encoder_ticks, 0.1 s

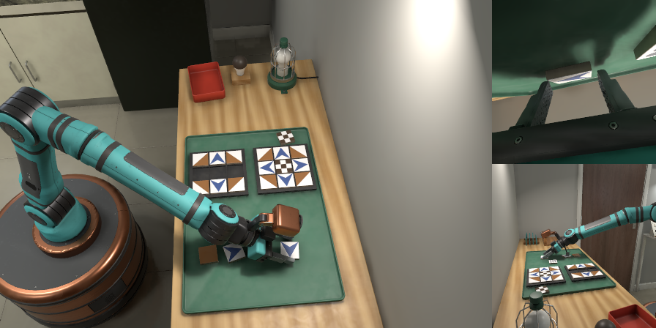R joints 24 17 97 54 23 -65, 920 -303 886, 82 -2 -58, 2 100 0, 62. Camera 843 -811 1935, -3 61 -80, 100 1 -3
2319,2240,3148,2667,2305,1303,62

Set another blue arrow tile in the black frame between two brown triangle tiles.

2319,2239,3151,2686,2303,1286,44
